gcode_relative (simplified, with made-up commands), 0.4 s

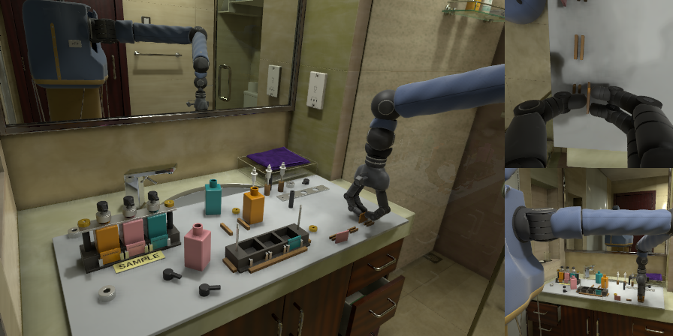R 606 -680 839, 0 0 -100, 99 -12 0, 4, tips 0 -15 159, 15 12 160, -15 12 160. Base. Camera 192 242 1348, 67 -65 -37, -68 -73 6

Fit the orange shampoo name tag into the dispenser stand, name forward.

G91 G1 X0.5 Y-0.2 Z9.0 A0.1 B0.1 C0.5 S0.0
M100 (thumb) 0.0 2.4 -2.3
M100 (index) 0.0 -2.6 -1.4
M100 (middle) 0.0 -2.6 -1.4
